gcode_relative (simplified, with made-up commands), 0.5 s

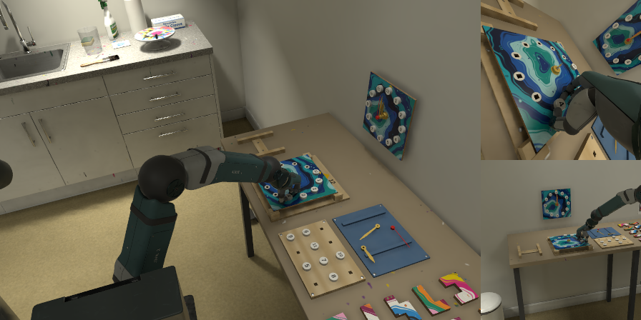R 334 -527 20, 0 0 -100, 46 -89 0, 10, tips 17 28 106, 18 63 108, 7 44 68. Base. Camera -474 -183 872, 77 -18 -61, -29 -95 -9

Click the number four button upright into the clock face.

G91 G1 X-0.1 Y0.5 Z-1.2 A0.0 B0.0 C0.0 S16.4
M100 (thumb) 0.1 -5.3 2.8
M100 (index) -0.9 8.4 1.9
